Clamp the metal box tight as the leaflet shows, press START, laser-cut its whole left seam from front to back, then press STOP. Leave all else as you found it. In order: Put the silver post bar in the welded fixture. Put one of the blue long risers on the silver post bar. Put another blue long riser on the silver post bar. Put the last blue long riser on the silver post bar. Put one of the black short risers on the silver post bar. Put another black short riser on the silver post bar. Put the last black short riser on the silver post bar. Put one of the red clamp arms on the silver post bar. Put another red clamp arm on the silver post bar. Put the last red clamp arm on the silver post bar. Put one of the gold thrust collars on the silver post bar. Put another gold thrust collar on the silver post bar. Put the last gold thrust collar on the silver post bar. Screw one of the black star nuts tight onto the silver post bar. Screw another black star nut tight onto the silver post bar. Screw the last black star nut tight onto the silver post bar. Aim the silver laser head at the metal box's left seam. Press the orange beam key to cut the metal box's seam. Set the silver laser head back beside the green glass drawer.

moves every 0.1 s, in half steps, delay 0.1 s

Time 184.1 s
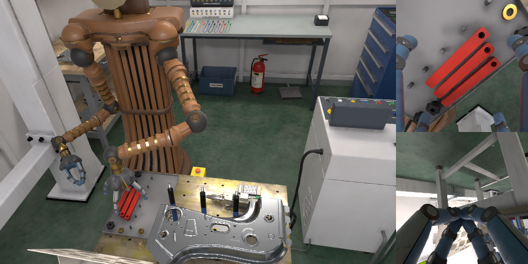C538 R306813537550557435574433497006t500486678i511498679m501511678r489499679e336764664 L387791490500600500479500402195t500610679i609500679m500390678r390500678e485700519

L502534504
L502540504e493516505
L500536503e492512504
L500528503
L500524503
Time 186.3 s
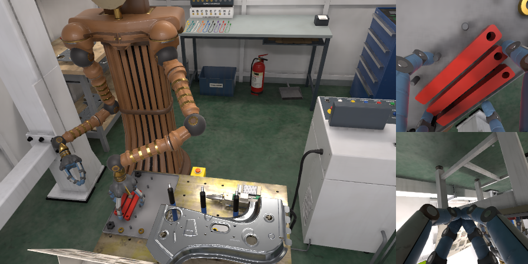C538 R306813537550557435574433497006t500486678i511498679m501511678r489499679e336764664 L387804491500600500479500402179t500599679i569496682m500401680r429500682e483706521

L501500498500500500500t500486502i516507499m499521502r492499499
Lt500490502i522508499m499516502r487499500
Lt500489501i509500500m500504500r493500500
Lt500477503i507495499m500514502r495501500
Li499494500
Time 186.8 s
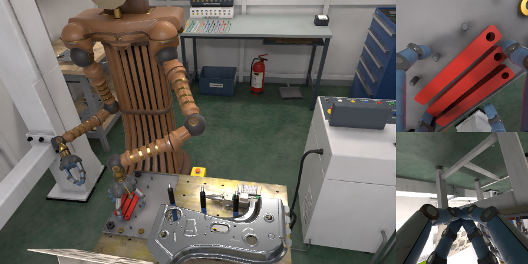C538 R306813537550557435574433497006t500486678i511498679m501511678r489499679e336764664 L387805490500600500479500402180t500597679i585498682m500397678r420500682e483706521

Lt500481503i500498500m500518504
Lt500484502m500521504r499500500
Li498500500
Lt500485502
L500498503
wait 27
L500490503
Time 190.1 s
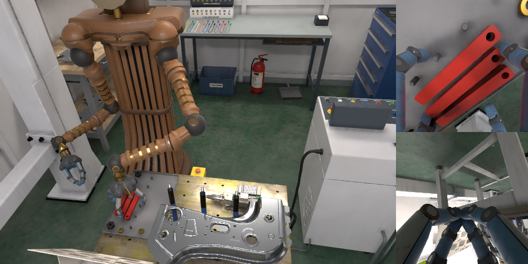C538 R306813537550557435574433497006t500486678i511498679m501511678r489499679e336764664 L387805490500600500479500402179t500594680i584496682m500396677r419500682e483706521

L500480503
L500468500
L500462500
L502462501
L502468501
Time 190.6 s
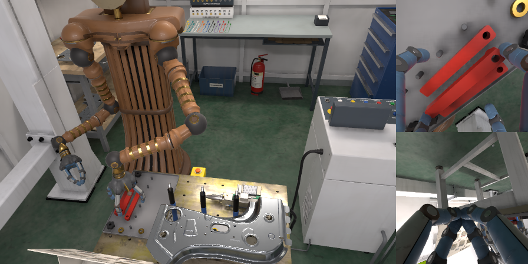C538 R306813537550557435574433497006t500486678i511498679m501511678r489499679e336764664 L387797490500600500479500402179t500594680i584496682m500396677r419500682e484703520

L499480502
hold
hold
L502496501
hold
hold
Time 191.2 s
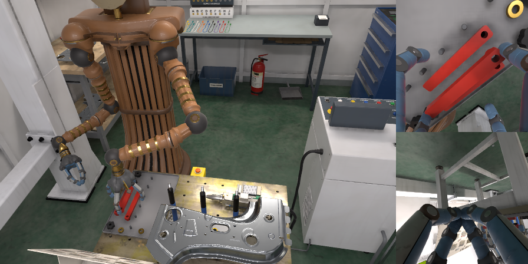C538 R306813537550557435574433497006t500486678i511498679m501511678r489499679e336764664 L387795490500600500479500402179t500594680i584496682m500396677r419500682e485702520

hold
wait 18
L500472500
Rt500501499 L500444500500498500500
L502428501500492500500e507464488
L502424501500482500500
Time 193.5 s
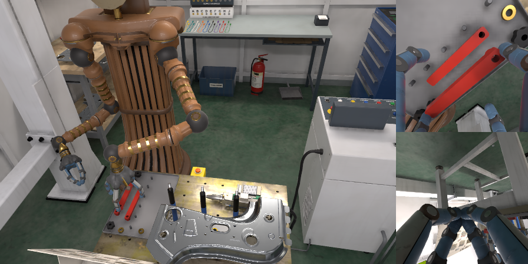C538 R306813537550557435574433497006t500485678i511498679m501511678r489499679e336764664 L387785490500600500482500402179t500594680i584496682m500396677r419500682e486697518

Rt500502499 L502420497500464500500
L505420494501446498500
L506420492501440498500
L506420492500440500500e501480493
L505420494500440500500e502476491
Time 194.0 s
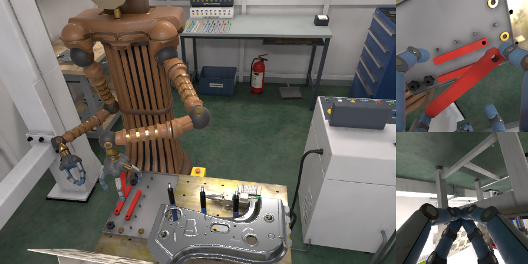C538 R306813537550557435574433497006t500486678i511498679m501511678r489499679e336764664 L388763488500600499530500405179t500594680i584496682m500396677r419500682e489692517

L505418494503440500500e499478492
L506420492503440500500e496478492
L507424491500440500500e498478493
L512430489500440500500e505472494
L517434485501440498500e509446489
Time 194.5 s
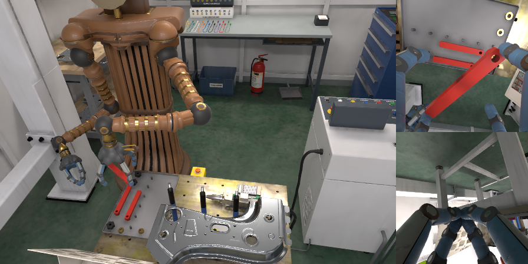C538 R306813537550557435574433497006t500486678i511498679m501511678r489499679e336764664 L391742486499600500578500437179t500594680i584496682m500396677r419500682e490685515

L522440482501438498500e516442492
L526446480500440500500e514464498
L535452475500440500500e522458502
L545456466500440500500e528444504
L555464459500440500500e531458509
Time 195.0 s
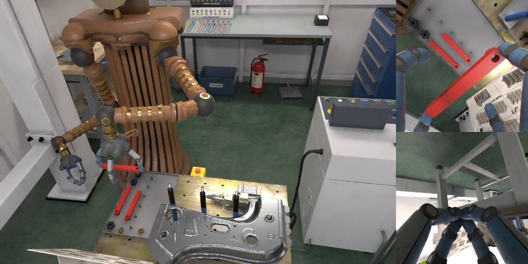C538 R306813537550557435574433497006t500486678i511498679m501511678r489499679e336764664 L399728478500600500600500492179t500594680i584496682m500396677r419500682e496671515

L563472456502440501500e534478515
L571482449502440501500
L579490442500440500500
L582498442498440499500
L584500442498440499500e528500517
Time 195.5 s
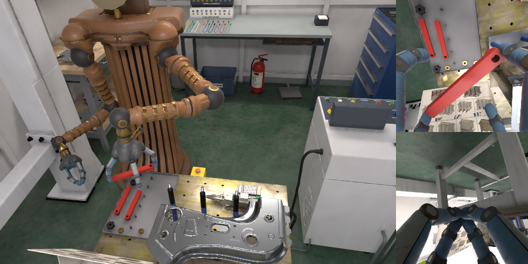C538 R306813537550557435574433497006t500486678i511498679m501511678r489499679e336764664 L420725463500600500587500549179t500594680i584496682m500396677r419500682e506669520

L583500441498440499500e524494514
L583498441498440499500e518498512
L582498442500440500500e512498507
L582498442498442499500
L574500449498448499500
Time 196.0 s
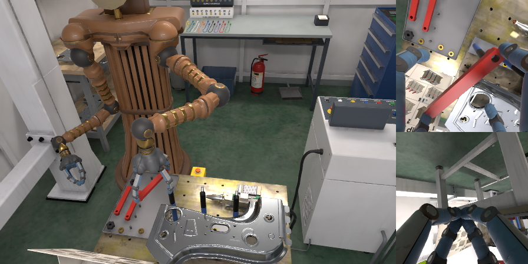C538 R306813537550558435574433497006t500486678i511498679m501511678r489499679e336765664 L443725446499600501546499589179t500594680i584496682m500396677r419500682e511668524

L561498459498456499500
L540498473498470499500
L521496483497484498500
L507496495497492498500
L502496501498498499500
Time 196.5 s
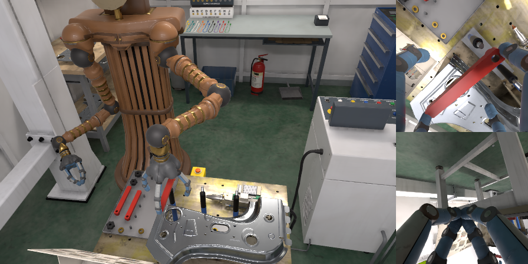C538 R306813537550558435574433497006t500486678i511498679m501511678r489499679e336765664 L453726439500600500522500598179t500594680i584496682m500396677r419500682e512668524

hold
hold
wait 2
L495496503
Le495494496
hold
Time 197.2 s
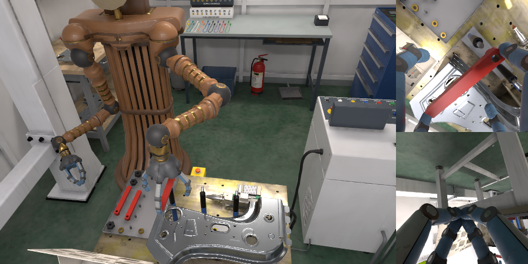C538 R306813537550558435574433497006t500486678i511498679m501511678r489499679e336764664 L453725439500600500522500598179t500594680i584496682m500396677r419500682e512668524

hold
hold
hold
Rt500503499
hold
hold
Rt500502499
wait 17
L496498502
L483504505500498503500
L472510506
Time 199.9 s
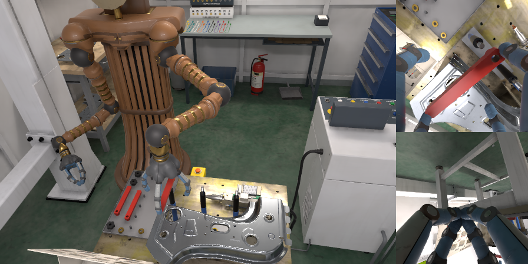C538 R306813537550558435574433497006t500486678i511498679m501511678r489499679e336764664 L452726439500600500522500598179t500594680i584496682m500396677r419500682e512668524

L478514505
L489516504
L498514503
L499510502
L499506502
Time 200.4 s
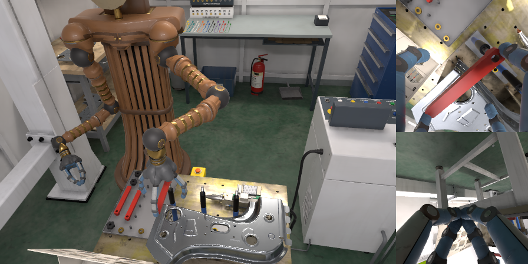C538 R306813537550558435574433497006t500486678i511498679m501511678r489499679e336764664 L449730440499600501521500598179t500594680i584496682m500396677r419500682e510671523

L498506503
L499510504
L499512504
L499508502
L499500502
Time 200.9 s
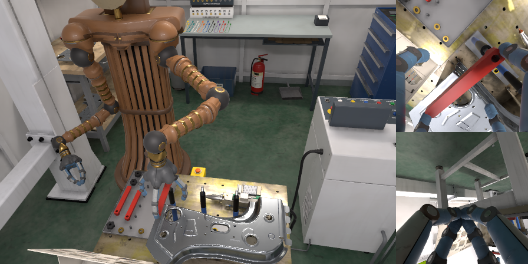C538 R306813537550558435574433497006t500486678i511498679m501511678r489499679e336764664 L449734440499600501521500598179t500594680i584496682m500396677r419500682e510673524

hold
hold
hold
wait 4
L499510502e497500498
L499524502e496510499
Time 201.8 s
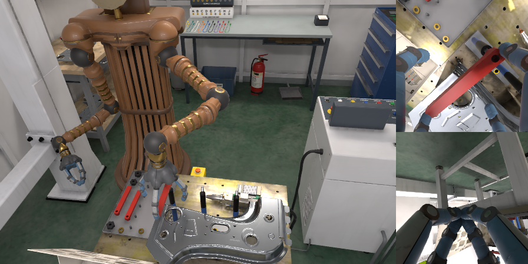C538 R306813537550557435574433497006t500486678i511498679m501511678r489499679e336764664 L449735440499600500521500598179t500594680i584496682m500396677r419500682e510673524

L499526502e496512499
L498522503
L499516504
L500510503
L499504502
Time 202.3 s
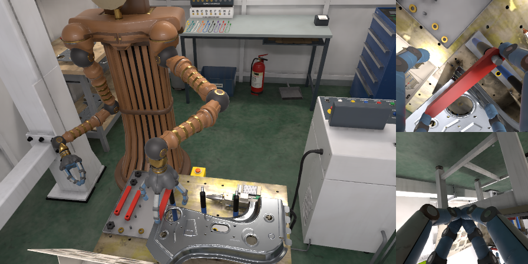C538 R306813537550558435574433497006t500486678i511498679m501511678r489499679e336764664 L449741440499600501521500598179t500594680i584496682m500396677r419500682e510676524

hold
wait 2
Lt500499502m500494498
Lt500494503m500492498
Lt500491504m500492497
Lt500491504m500494498
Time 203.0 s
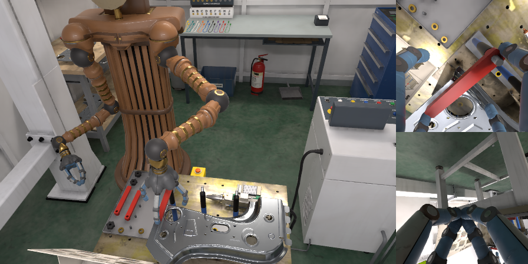C538 R306813537550557435574433497006t500486678i511498679m501511678r489499679e336764664 L449741440499600501521499598184t500594682i584496682m500390676r419500682e510676524

Lt500494503m500496499
Lt500500501m500499500
Lt500510498m500499501
Lt500517494m500500501
L499500502t500520493
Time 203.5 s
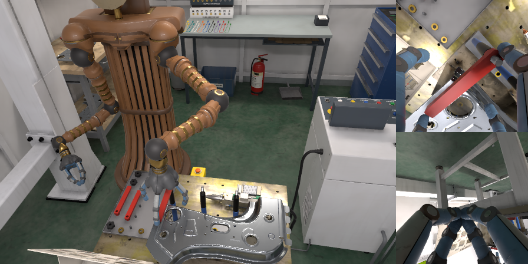C538 R306813537550558435574433497006t500486678i511498679m501511678r489499679e336764664 L449741440499600501521500598193t500598683i584496682m500385675r419500682e510677524

Li500502499r498500499
Lt500505498i501503498m500500501r497500498
Lt500502500i501503498
Lr498500498
Lt500501500i501501499
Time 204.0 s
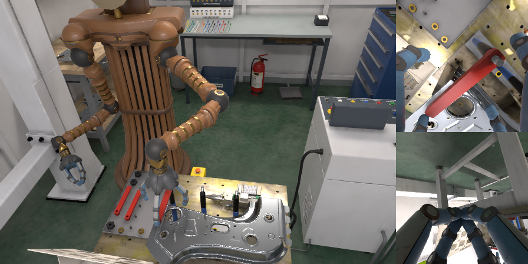C538 R306813537550557435574433497006t500486678i511498679m501511678r489499679e336764664 L449742440499600500521500598195t500615677i584499680m500385676r416500680e510677524

hold
Lt500499500
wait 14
Rr504500498
hold
L499496502
L497482500
L498464499
L499450502
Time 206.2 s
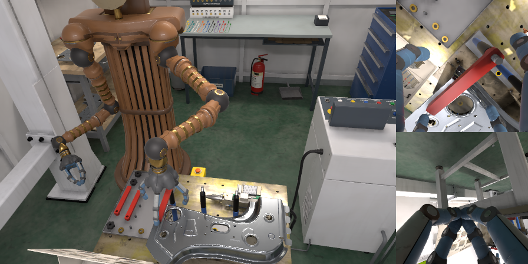C538 R306813537550558435574433497006t500486678i511498679m501511678r489499679e336764664 L448738439499600500521500598195t500614677i585499679m500385676r416500679e510675524

L499444504
L499450504e498470493
L499464504
L500480503
hold
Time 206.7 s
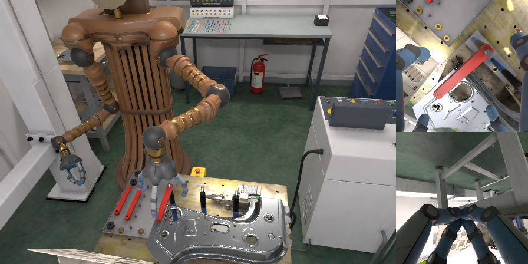C538 R306813537550557435574433497006t500486678i511498679m501511678r489499679e336764664 L449727440499600500521500598195t500614677i585499679m500385676r416500679e511669523

L499498502
hold
Lt500497501m500507503
L495498506500508500500t500486502i494501500m500512503r505500500
L490498510500518500500t500481502i489501500m500517503r511500500
L480498515500532500500t500483501i489500500m500514501r511500500
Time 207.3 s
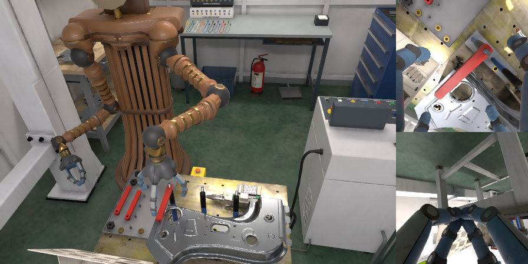C538 R306813537550558435574433497006t500486678i511498679m501511678r489499679e336764664 L448727440499600501528500596186t500602679i580500679m500396679r420500679e511669523

L473498522500544500500t500487500i488500500m500512500r511500500
L467498525500556500500t500491500i488500500m500511500r512500500e494494495
L465498528500564500500t500491500i488500500m500511500r512500500e495492496
L461496530498568499500t500490500i488500500m500511500r512500500e492494494
L460498532498568499500t500489500i488500500m500511500r512500500e491498493
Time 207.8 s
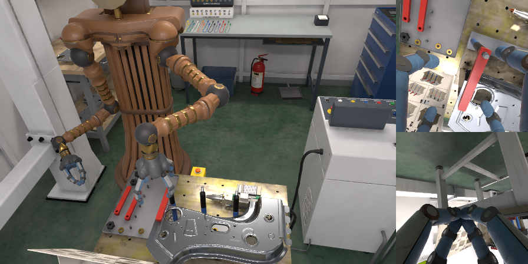C538 R306813537550557435574433497006t500486678i511498679m501511678r489499679e336764664 L439728447499600500574500567151t500584679i563500679m500414679r437500679e510668523

L461498530500568500500t500488500i488500500m500511500r512500500e491502495
L461498530500570500500t500489500i487500500m500511500r513500500e489502494
Rr505501498 L461496530500570500500t500490500i487500500m500511500r513500500e491494493
L461498533500568500500t500489500i487500500m500511500r513500500e491494493
L461496530500568500500t500488500i487500500m500512500r513500500e486500492
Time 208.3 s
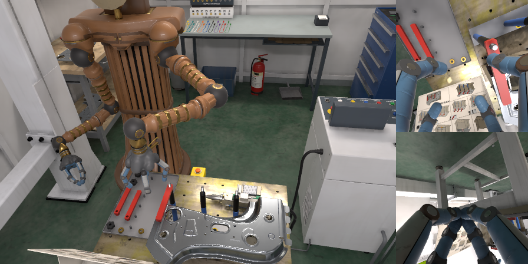C538 R306813537550558435574433497006t500486678i511498679m501511678r490499679e336765664 L428727455500600500600500507118t500567679i545500679m500430679r455500679e508667521

L461498530500568500500t500488500i489500500m500512500r511500500e486500492
L461500530500568500500t500487500i494500500m500512500r506500500e485500490
L462496531500568500500t500487499i496500499m500512499r504500499e485498490
L462498531502570501500t500487499m500513499e485496490
L462500531502570501500t500487500m500513500e485496490
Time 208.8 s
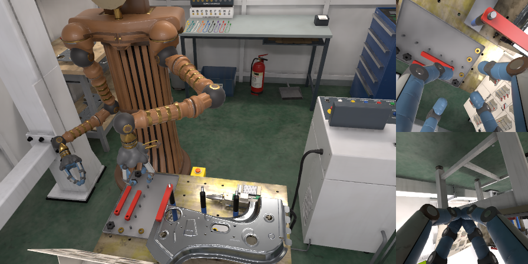C538 R306813537550557435574433497006t500486678i511498679m501511678r490499679e336764664 L418727463500600500582500443080t500548679i534500679m500448679r466500679e505666519

L461498530500568500500t500488500i499500500m500512500r501500500e485496490
L461498530500568500500t500490500m500511500e479500488
L461498530500570500500m500512500e479498488
L461498530500570500500t500498499i496500499m500503499r504500499e479496488
Rr504500498 L464500530500568500500t500493497i489500496m500509496r511500496e480500489
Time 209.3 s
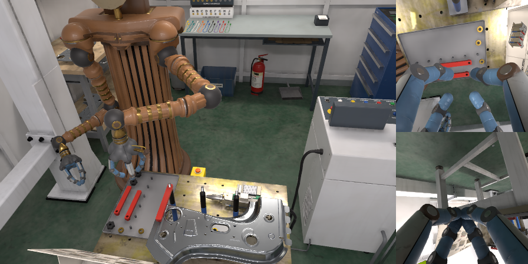C538 R306813537550557435574433497006t500486678i511498679m501511678r490499679e336764664 L407728471501600500529500404051t500534679i533500679m500464679r467500679e500665516

L465502528499568502500t500499500i500500501m500503500r500499500e482500491
L467506525500568503500t500497500i497500499m500505499r503500499
L471510523502568501500t500496499i495500498m500508498r505500498
L474516523500568500500t500502501i504500501m500500501r496500501
L474522523500566500500e485504493
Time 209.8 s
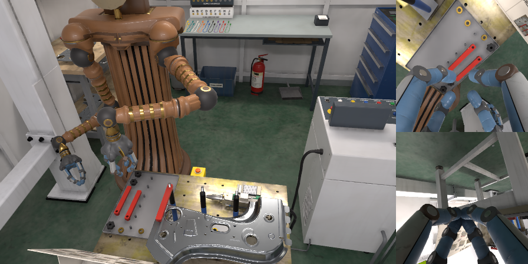C538 R306813537550557435574433497006t500486678i511498679m501511678r490499679e336764664 L398730477500600500464500407038t500529677i526500676m500471676r474500676e496667514

L475546521500556500500
L474578520500540500500
L482604516500528500500
L492610507499522502500m500499500e492556507
L500610503499522502500e495552509
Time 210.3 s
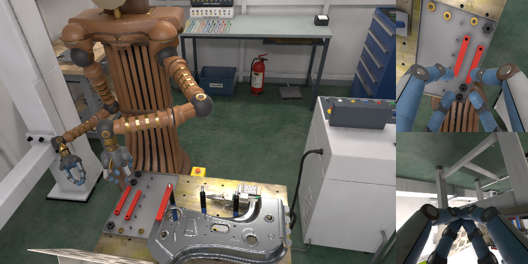C538 R306813537550558435574433497006t500486678i511498679m501511678r490499679e336764664 L393753481500600501432501427046t500533679i533500679m500467679r467500678e491677514

L502610501499522502500e493554509
L500610503499520502500e490556510
L500606503499520502500e490550510
L502592501497518500500
L502574501497514500500
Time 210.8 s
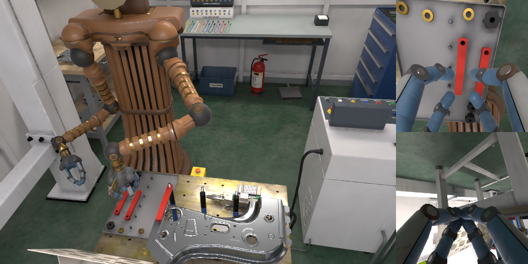C538 R306813537550558435574433497006t500486678i511498679m501511678r490499679e336764664 L393782481500600501418501442047t500533679i533500679m500467679r467500678e488691516

L500552503499510502500
L502532501499506502500
L502516501
hold
hold
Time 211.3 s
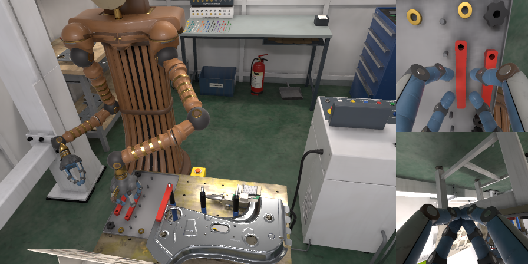C538 R306813537550557435574433497006t500486678i511498679m501511678r490499679e336764664 L393791481500600500416500447047t500533679i533500679m500467679r467500678e488695518

L500498503500502500500
hold
L500498500
L500498500
hold
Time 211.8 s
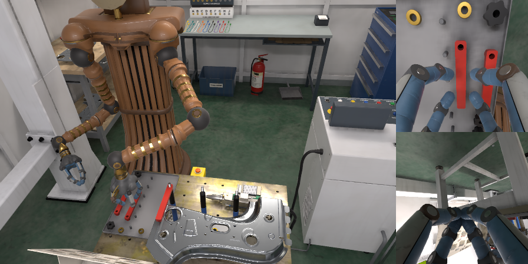C538 R306813537550557435574433497006t500486678i511498679m501511678r490499679e336764664 L393791481500600501415500447047t500533679i533500679m500467679r467500678e488695518

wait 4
L503520510
L505540517
L506546515
L504540511
L502534507497500500500
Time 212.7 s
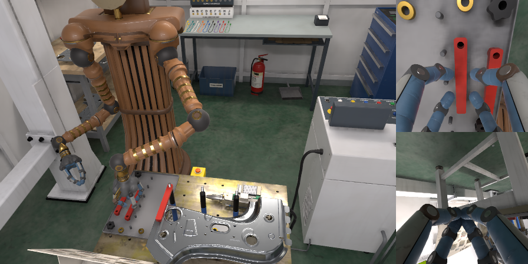C538 R306813537550557435574433497006t500486678i511498679m501511678r490499679e336764664 L394799484500600501415500447047t500533679i533500679m500467679r467500678e487700520

L500528503
L500518503
hold
hold
hold
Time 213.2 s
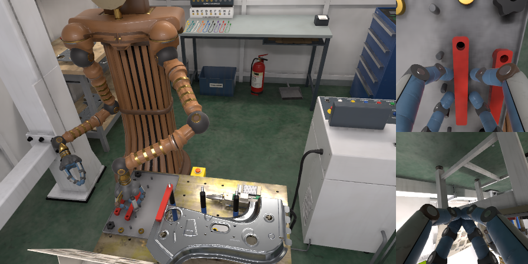C538 R306813537550557435574433497006t500486678i511498679m501511678r490499679e336764664 L394804484500600500415500447047t500533679i533500679m500467679r467500678e487702521

hold
hold
L503498500
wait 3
Lt500496500i496500500m500503500r503500500
Lt500495500i495500500m500504500
Lt500495500i495500500m500504500r504500500
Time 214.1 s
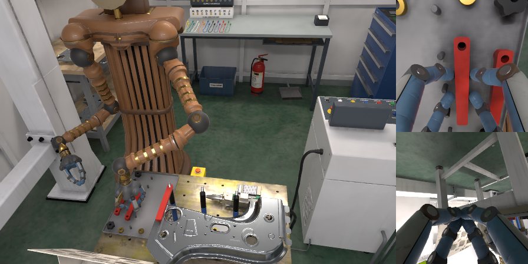C538 R306813537550557435574433497006t500486678i511498679m501511678r490499679e336764664 L395804484500600500415500447044t500532679i532500679m500468679r468500678e487702521

Lt500495500i495500500m500505500r504500500
Lt500500499i499500500r504500501
Lt500498499i497500498m500502499r501500499
Lt500494497i491501496m500507497r506500497
L500494500t500490496i486501493m500512494r511499494
L500474500t500489495i485501493m499514493r513499493
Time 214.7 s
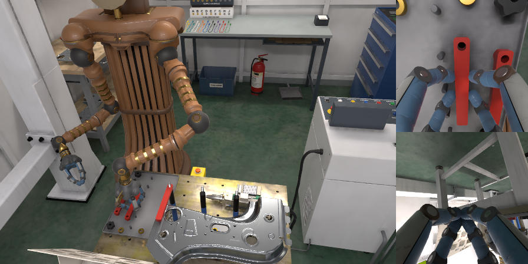C538 R306813537550557435574433497006t500486678i511498679m501511678r490499679e336764664 L395804484500600500415500447034t500527678i527498678m501473678r472501678e487702521

L500448503i486503493m498512494r512498494e506470489
L500424503t500492496i487505494m497510495
L500406500r510496496
L500386500i488506494m496510495
L500374500
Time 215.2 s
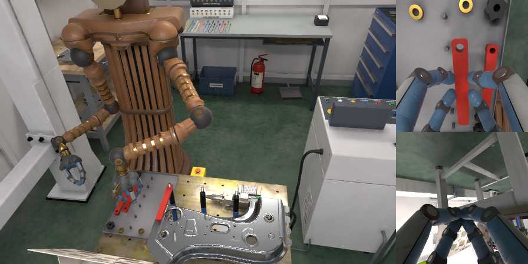C538 R306813537550557435574433497006t500486678i511498679m501511678r490499679e336764664 L395782484499600499415499447032t500526678i526497678m502475677r474502677e491691518

L499368502i488507494r510495495e506430482
L500368503e504426482
L502366501e506428487
L507368498i488508494m495510495r510494495e503432490
L522372489e512434497
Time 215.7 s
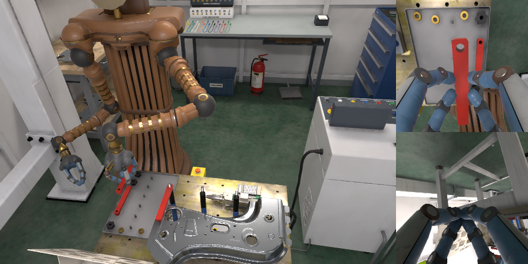C538 R306813537550557435574433497006t500486678i511498679m501511678r490499679e336764664 L395747484500600499415499447032t500526678i526498678m502475677r474502677e495672515

L539384483503494500500i488509494e522436505
L550414479503470500500
L558444475501444498500
L566466471501432498500i488510494m494510495r510493495
L575478467500430500500e540492524
